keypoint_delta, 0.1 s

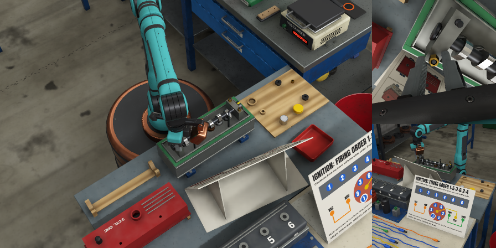R -120 1388 905, 0 100 0, 18 0 98, 23. Camera 1553, -6 81 58, 100 7 0

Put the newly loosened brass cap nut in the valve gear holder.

R500500500479500510522500489
